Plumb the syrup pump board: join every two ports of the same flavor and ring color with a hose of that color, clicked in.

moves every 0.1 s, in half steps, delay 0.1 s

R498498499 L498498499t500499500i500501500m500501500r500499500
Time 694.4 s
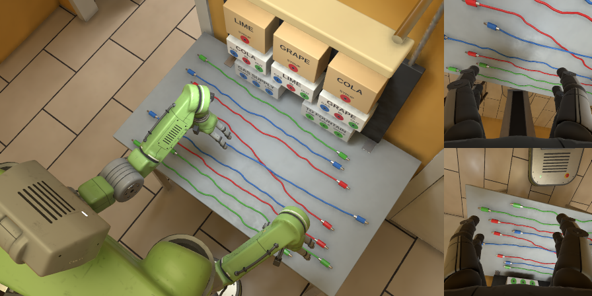C568 R516840305500600500408500538126t518426647i518574647m482574647r482426647e453802267 L453840394500600500592500462126t518574647i518426647m482426647r482574647e400793341

R500508496497492497500t500506500i500494500m500494500r500506500 L492506503503504499500t500494500i500506500m500506500r500494500
R504526491493482491500t500512500i500489500m500489500r500511500e490506492 L483516510504508500500t500488500i500512500m500512500r500488500
R513540490490470483500t500511500i500489500m500489500r500511500 L473528517509512499500t500489500i500512500m500512500r500488500
R519550491488458478500t500509499i500490499m500490499r500510499 L468534524512516498500t500491500i500511500m500511500r500489500
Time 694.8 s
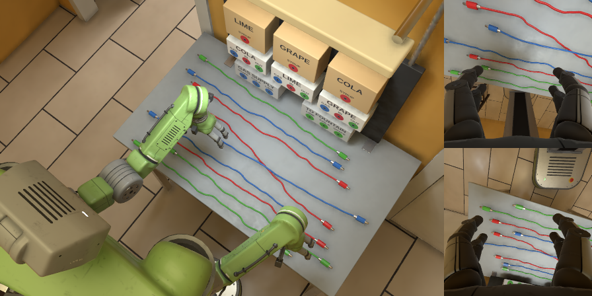C568 R517845303506600496404507526110t518437647i518563647m482563647r482437647e452804265 L451843397500600503590501457110t518563647i518437647m482437647r482563647e398795340

R526548496488450471500t500506500i500489500m500489500r500511500 L462540530516520498500t500494500i500511500m500511500r500489500
R532542500490448468500t500505500i500489500m500489500r500511500 L456542538520526498500t500495500i500511500m500511500r500489500
R537532509490448466500t500505500i500488500m500488500r500512500 L454542544526528500500t500495500i500511500m500511500r500489500
R537522515489448465500t500507500i500489500m500489500r500511500 L455538546529530499500t500493500i500511500m500511500r500489500
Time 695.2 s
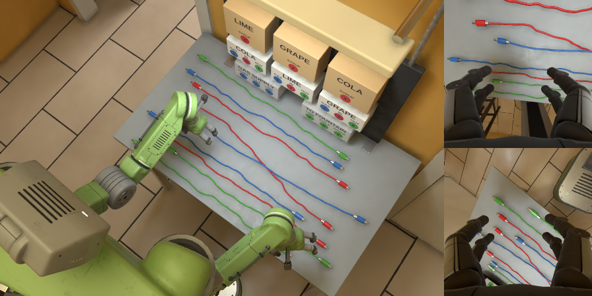C568 R525854304530595494405529489090t518444647i518550647m482550647r482450647e447808261 L442852405503599517581508442089t518555647i518450647m482450647r482550647e391801336

R537512520488446462500t500508500i500489500m500489500r500511500 L457530547532530500500t500492500i500511500m500511500r500489500
R538500524488448460500t500508500i500488500m500488500r500512500 L457520547533528503500t500491500i500512500m500512500r500488500
R535492530488448460500t500509500i500488500m500488500r500512500 L459512546534526506500t500491500i500512500m500512500r500488500
R534482532486450460500t500509500i500488500m500488500r500512500 L461502547534524508500t500491500i500512500m500512500r500488500
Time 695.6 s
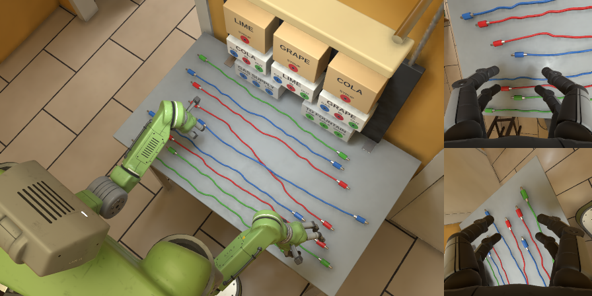C568 R534855310555584502427549452066t518455647i518536647m482536647r482464647e444809256 L434857416507592538567524430065t518545647i518464647m482464647r482536647e384807330

R532474533485452459500t500509500i500488500m500488500r500512500 L460496544535524510500t500492500i500512500m500512500r500488500
R528468536483452458500t500511500i500489500m500489500r500511500 L463488543536522513500t500489500i500511500m500511500r500489500
R523460538482454456500t500512500i500494500m500494500r500506500 L464482539536520513500t500488500i500506500m500506500r500494500
R519454538482456456500t500512500i500496500m500496500r500504500 L467476538535520515500t500488500i500504500m500504500r500496500
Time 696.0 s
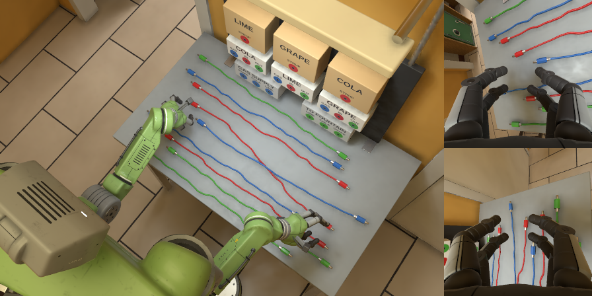C568 R541848318575565515465558426040t518468647i518524647m482524647r482476647e442809251 L426855426507581558553547429040t518532647i518476647m482476647r482524647e379809325

R514450540480458455500t500501499i500497499m500497499r500503499 L467470538535518515500t500494498i500509497m500509497r500491497
R508454532484468461500t500513496i500478492m500478492r500522492 L470464535537516515500t500480493i500530487m500530487r500470487
R504474517491484479500t500503500i500499500m500499500r500501500 L479470524528512512500t500498500i500501500m500501500r500499500
Rt500503501 L492486510513506505500t500488497i500511496m500511496r500489496
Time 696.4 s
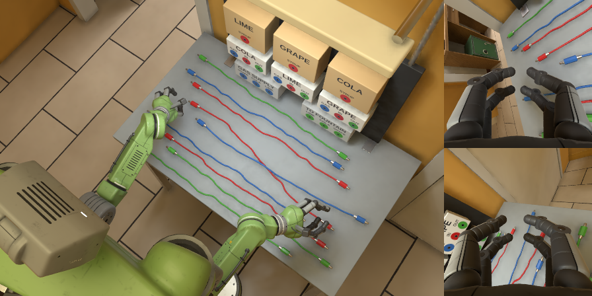C568 R543840325584547527497553415016t518479645i518511643m482511643r482488643e441809249 L420848434507566575538567437005t518516643i518495641m482493641r482507641e376811321

Rt500499502 Lt500506503i500483506m500485505r500515505
Ri500505501m500505501r500495501
hold
hold
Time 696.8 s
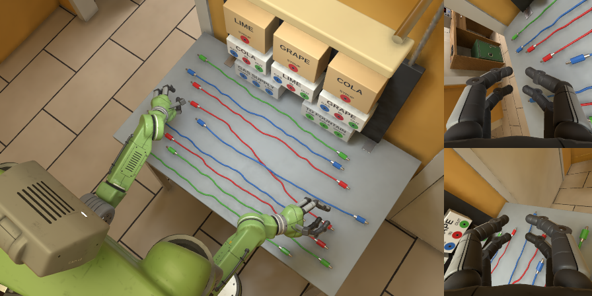C568 R543840325584547527497553415027t518478647i518521647m482521647r482479647e441809249 L420848434507565576538568437026t518521646i518480646m482480646r482520646e376811321

R497498497 L497498497
hold
R497498497
hold
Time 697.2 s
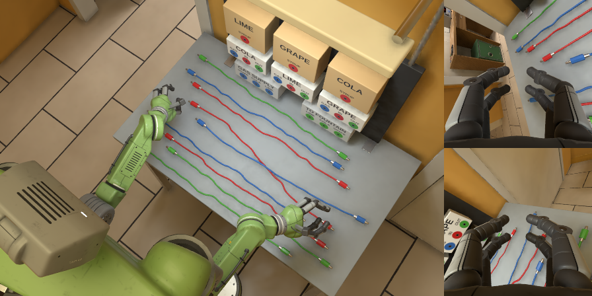C568 R543839325584547527497553415028t518478647i518522647m482522647r482478647e441809249 L420848434507565576538568437028t518522646i518478647m482478646r482522646e375811321

L499498497
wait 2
Re500502500 Le500488500
Re500504500 Le500478500
hold
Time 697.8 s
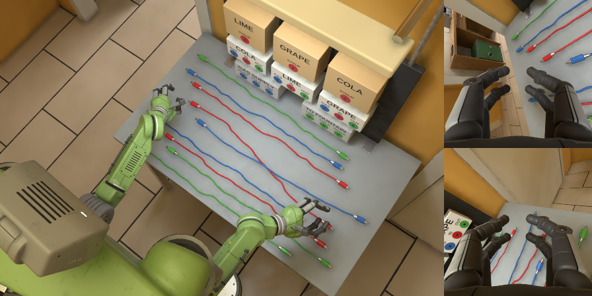C568 R543839325584547527497553415028t518478647i518522647m482522647r482478647e441809248 L420848434507565576538568437028t518522646i518478647m482478646r482522646e375809320

hold
hold
L498498499
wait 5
R503488503500496496500 L481508499504504512500
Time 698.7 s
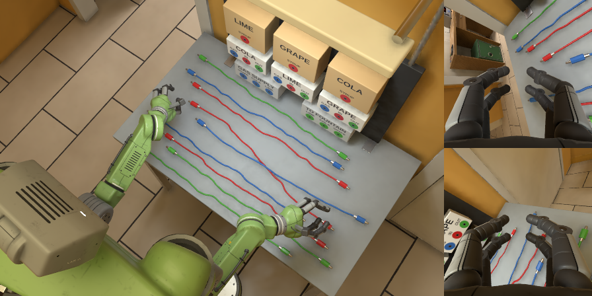C568 R543839325584547527497553415028t518478647i518522647m482522647r482478647e441809249 L420848434507565576538568437028t518522646i518478647m482478646r482522646e375808320

R507478509498494488500 L461514499506508526500
R507470514495492485500 L446508506512510538500
R508464516494490482500 L439490511519512543500
R510456522493488480500 L444464520529516545500
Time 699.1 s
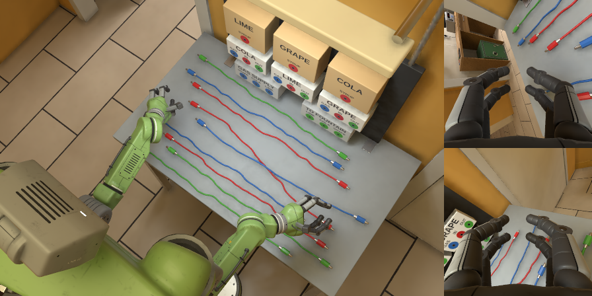C568 R545835327586541530505551414028t518478647i518522647m482522647r482478647e442809249 L411849435499561579519578441028t518522646i518478647m482478646r482522646e373809318

R511452526492488477500 L457438525537518546500
R508446527491486475500 L478418526541520541500
R507444529490486472500 L498404525545524538500
R505442530491486470500 L522398520544528534500
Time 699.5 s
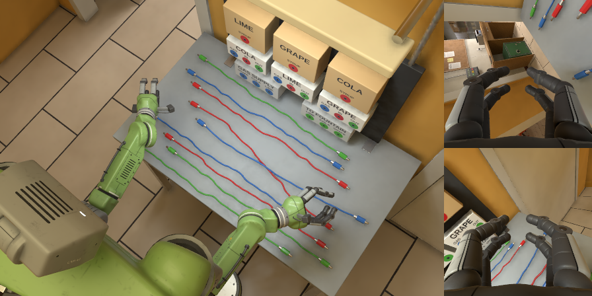C568 R547825333589530535520545413028t518478647i518522647m482522647r482478647e443810250 L404837440495540591489591459028t518522646i518478647m482478646r482522646e371810315

R501442533491484470500 L543398511543534531500
R499442534488484471500 L561404499540540528500
R497442533488486471500 L574412490536544528500
R493442532489486469500 L586430480527548529500
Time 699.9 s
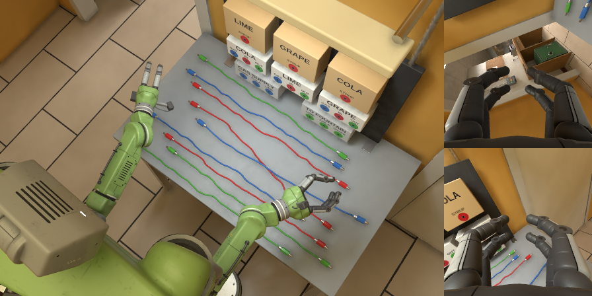C568 R547811341589512544539529413028t518478647i518522647m482522647r482478647e446810252 L415813443516509598458591499028t518522646i518478647m482478646r482522646e370809312

R491444533490486472500 L590448472520550530500
R490452528491488475500 L576466469511544531500
R491460522491490479500e503504503 L564480466504540532500e504368510
R490466520492490482500 L560484464501538533500
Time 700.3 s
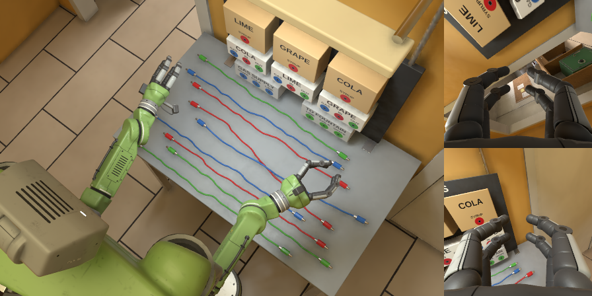C568 R546800348586498551551514415028t518478647i518522647m482522647r482478647e447811254 L431804439542503591445580523028t518522646i518478647m482478646r482522646e371791313

R491474516495492485500 L553496466495534537500e501442503
R491480511496496488500 L538504470491526537500e500470500
R492482510496496490500 L520506478490518535500e499484497
R492480510497496492500 L509502484491512533500e499488497
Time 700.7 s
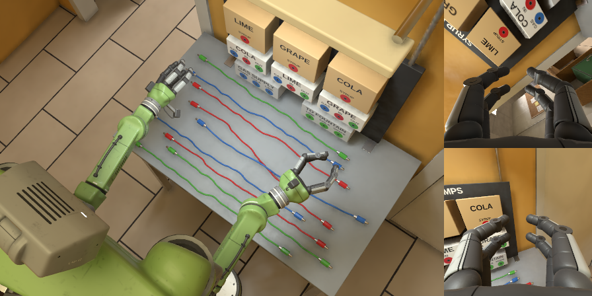C568 R544795352583492555556505417028t518478647i518522647m482522647r482478647e448813255 L440803434556512582436569533028t518522646i518478647m482478646r482522646e371784314

R492484508497496492500 L503500488494508526500e500496500
R491480511495494487500 L497488486497508533500e499500497
R488472519494492482500 L480472485496506550500e499500497
R485470520492492482500 L459454483497502559500
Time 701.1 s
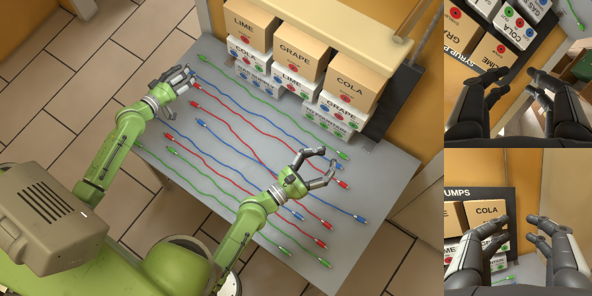C568 R542791355580487559559497419028t518478647i518522647m482522647r482478647e449813256 L440802431556530578423553535028t518522646i518478647m482478646r482522646e370783313

R484470517492492484500e503484503 L442436482500496558500e500502500
R485474515494494484500e502484501 L439426479504496552500e501502498
R486480514495494487500 L444426474506496542500e500508500
R489484511496496490500 L453440472504498532500e502512501
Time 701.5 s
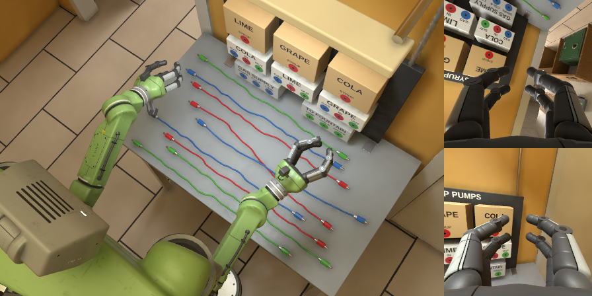C568 R539785359575481564562486423028t518478647i518522647m482522647r482478647e450811256 L428790427538548579408518534028t518522646i518478647m482478646r482522646e370784312

R490484509496496490500 L464446476503498523500e503506503
R491488507495496491500 L475460481504500517500e501506503
R493490506497496492500 L485470485504502512500e501502503
R496492505 L491484490e501502503
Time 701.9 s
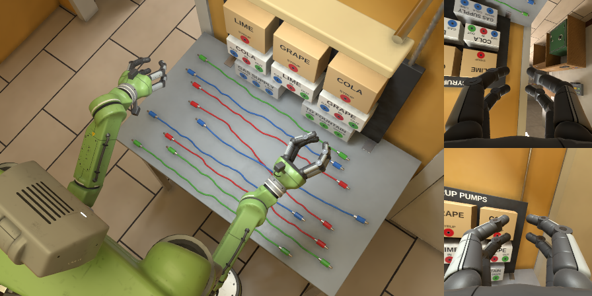C568 R537782361572479566563479425028t518478647i518522647m482522647r482478647e450811257 L420780423529551581406502533028t518522646i518478647m482478646r482522646e370785313

L496494494499500502500e502506505
Le504506506
L499498497
Le502506505
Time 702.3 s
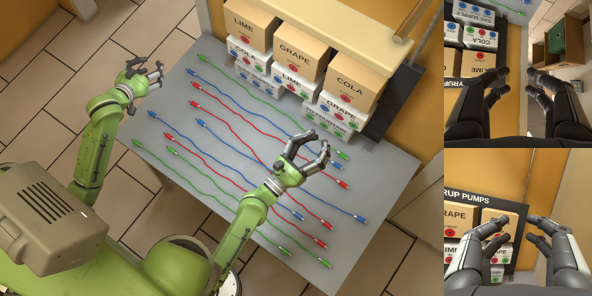C568 R537781362571478567563478426028t518478647i518522647m482522647r482478647e450811257 L419779422529552581406500533028t518522646i518478647m482478646r482522646e371786313

R497498497
hold
hold
hold
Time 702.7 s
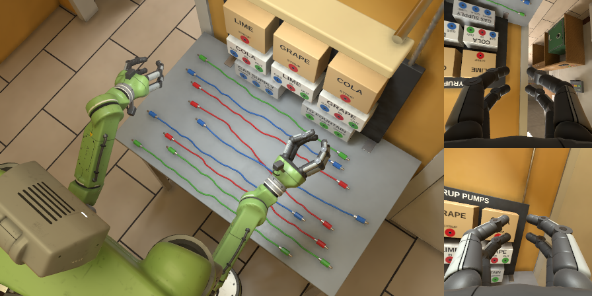C568 R537781362571478567563478426028t518478647i518522647m482522647r482478647e450811257 L419778422529552581406501533028t518522646i518478647m482478646r482522646e371787314

R497494501499500497500
R490482509496496488500e503494503
R476464522491492475500e504494506
R456446538485488459500e509494510
R435434551478484443500 Le501506503
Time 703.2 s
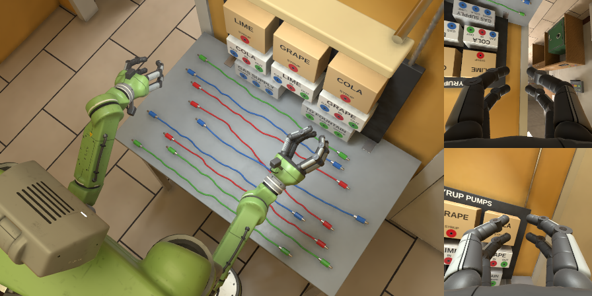C568 R533776365565472571562466429028t518478647i518522647m482522647r482478647e452810258 L419778422529552581406500533028t518522646i518478647m482478646r482522646e371786313

R416428562471480429500
R396432572466478416500
R382446576459478405500e521492528
R375470576454478398500 L499498497
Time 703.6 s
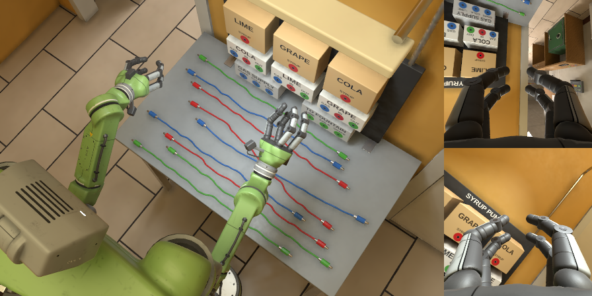C568 R513762380536462585540424449028t518478647i518522647m482522647r482478647e455807263 L419779422529552581406501533028t518522646i518478647m482478646r482522646e371787314

R381498572447480393500
R396522563441484391500
R424542548439488392500
R455554531437494396500
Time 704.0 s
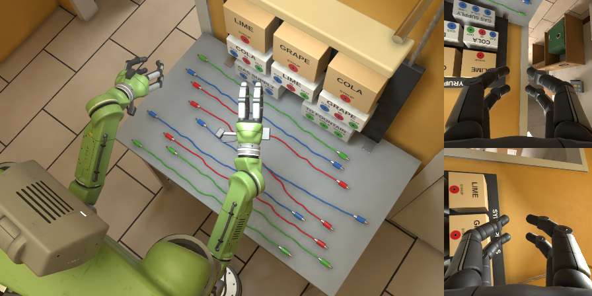C568 R489763395502485599473405486028t518478647i518522647m482522647r482478647e459804270 L420778422529552581406500533028t518522646i518478647m482478646r482522646e371788314

R488556514437498402500
R519552497437504411500
R540540482442510422500
R552524470447512430500
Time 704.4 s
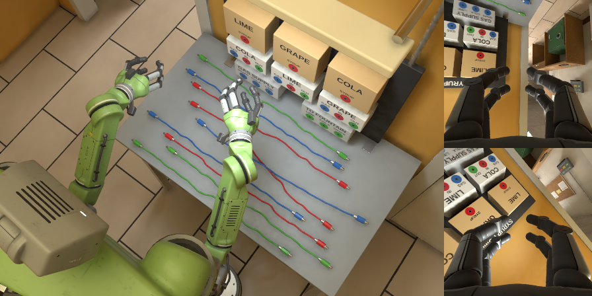C568 R488776397507528596419446521028t518478647i518522647m482522647r482478647e462800277 L419778422529552581406501533028t518522646i518478647m482478646r482522646e371788314

R555510462452514443500
R550502462460514455500
R540496467471512466500
R525494476481510479500
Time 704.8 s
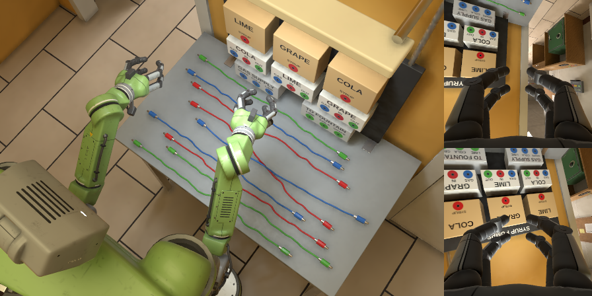C568 R500779390530549582409491540028t518478647i518522647m482522647r482478647e463796282 L420778422529552581406501533028t518522646i518478647m482478646r482522646e371788314

R512496486491506490500
R502498494497502497500
hold
hold
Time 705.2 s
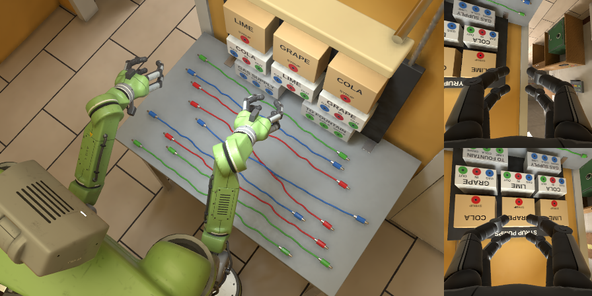C568 R503779388537552577410500543028t518478647i518522647m482522647r482478647e463796282 L420778422529552581406501533028t518522646i518478647m482478646r482522646e371788314

hold
R499500497 L499500497
R499508497e500508500 L499508497e500510500
R499518497e500520500 L499520497e502520501
R499530497e501532503 L499530497e501532503
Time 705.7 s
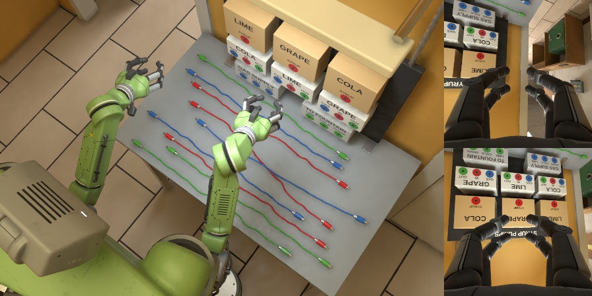C568 R503781387537552577410500543028t518478647i518522647m482522647r482478647e463798282 L419781422529552581406501533028t518522646i518478647m482478646r482522646e371790314

R498538499e499540502 L499538497e500540500
R500548500e499546497 L499548497e499544497
R499554497e498548495 L498552499e499546497
R499552497e500548496 L499550497e500548500
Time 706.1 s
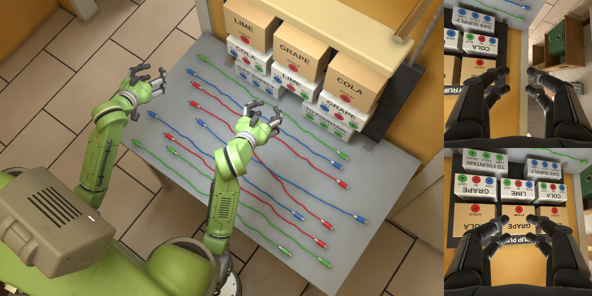C568 R503789388537552577410500543028t518478647i518522647m482522647r482478647e463804282 L419789422529552581406501533028t518522646i518478647m482478646r482522646e371796313

R499544497e500546500 L499544497e502546501
R499540497e501544503 L501540498e501544503
R499540497e501544503 L501540498e501544503
R499546497e500546500 L499546497e500546500
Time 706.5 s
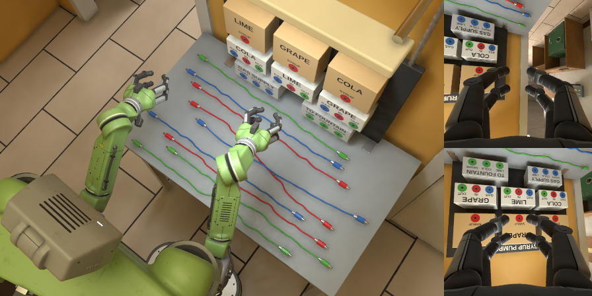C568 R503801388537552577410500543028t518478647i518522647m482522647r482478647e463817282 L420800422529552581406501533028t518522646i518478647m482478646r482522646e371809313

R499546497e500546500 L499546497e500546500
R499544497e500546500 L499544497e500544500
R498540499e501544503 L499540497e502544501
R498540499e501542503 L498542499e501544503
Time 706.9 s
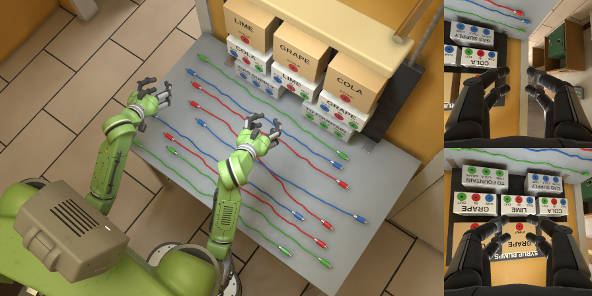C568 R503810388537552577410500543028t518478647i518522647m482522647r482478647e463826282 L420810422529552581406501533028t518522646i518478647m482478646r482522646e371818313

R501544498e500544500 L498542499e502544501
R501544498e500544500 L499544497e500542500
R499542497e500544500 L499542497e500542500
R499540497e500542500 L501540498e502542501
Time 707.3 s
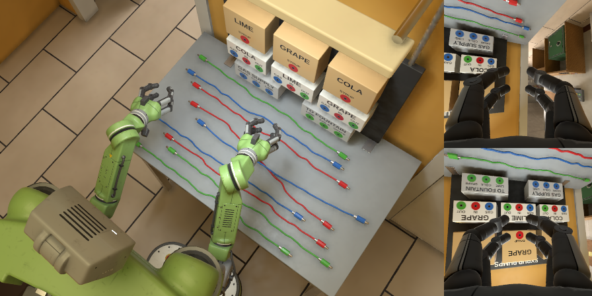C568 R503820388537552577410500543028t518478647i518522647m482522647r482478647e463836282 L419820422529552581406501533028t518522646i518478647m482478646r482522646e371828313

R499540497e500542500 L501538498e501542503
R499536497e501540503 L499536497e501540503
R498528499e502536505 L499530497e503538503
R498518499e501528507 L499520497e502528505
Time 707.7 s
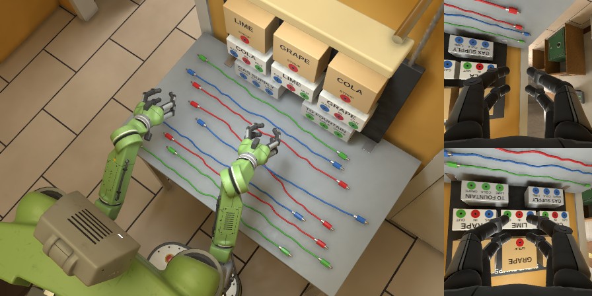C568 R503828388537552577410500543028t518478647i518522647m482522647r482478647e463844282 L420828422529552581406501533028t518522646i518478647m482478646r482522646e371836314

R499508497
hold
hold
hold
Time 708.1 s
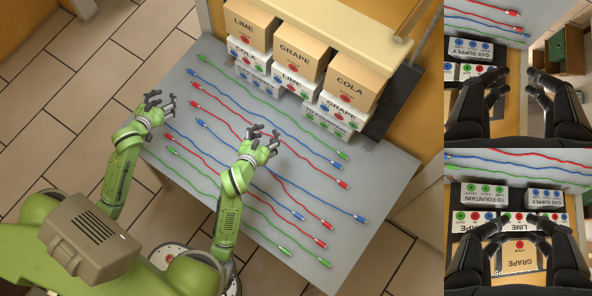C568 R503829387537552577410500543028t518478647i518522647m482522647r482478647e463846282 L420829422529552581406501533028t518522646i518478647m482478646r482522646e371838314

hold
hold
B506500495
B517499485
B531498473
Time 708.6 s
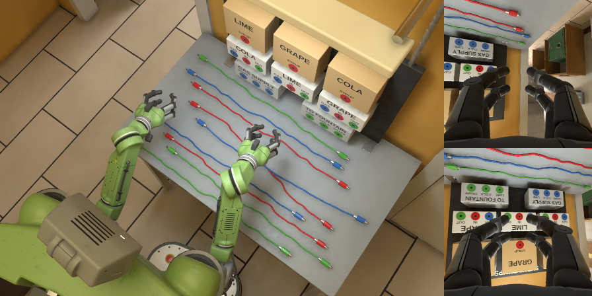C568 R504828387538551577410500544028t518478647i518522647m482522647r482478647e464846284 L421828422530551581406501534028t518522646i518478647m482478646r482522646e373838317

L505506509499500502500 B542497464
B550496457
R506506507 B553496454
B552496455
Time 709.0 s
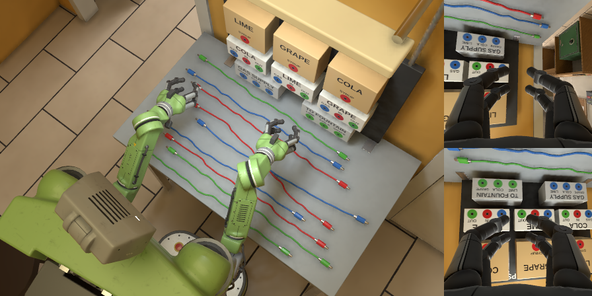C568 R526829393546552572416500554028t518478647i518522647m482522647r482478647e475846295 L447829437538552577410500544028t518522646i518478647m482478646r482522646e388838338

B547496459
B538496466
B527498475
B514499487
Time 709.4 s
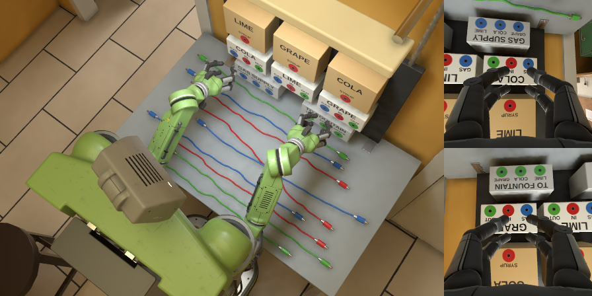C568 R548829395554552567422500563028t518478647i518522647m482522647r482478647e485846302 L475829448546552572416500554028t518522646i518478647m482478646r482522646e403838354

hold
hold
hold
hold
